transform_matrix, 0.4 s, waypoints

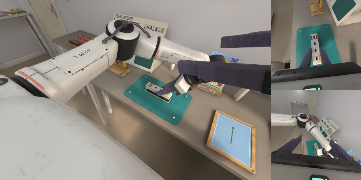R 395 52 347, 35 83 -42, 93 -34 10, 128. L 527 168 42, 1 57 -82, 100 -2 0, 33. Base. Camera 134 47 462, 55 41 -73, 59 -81 0
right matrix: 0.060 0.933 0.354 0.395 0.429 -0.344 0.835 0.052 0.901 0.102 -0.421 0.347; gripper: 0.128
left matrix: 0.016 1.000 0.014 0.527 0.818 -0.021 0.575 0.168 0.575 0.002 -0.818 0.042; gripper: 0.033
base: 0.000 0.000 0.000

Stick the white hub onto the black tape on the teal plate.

left matrix: 0.018 1.000 0.015 0.527 0.818 -0.023 0.575 0.167 0.576 0.002 -0.818 0.027; gripper: 0.000
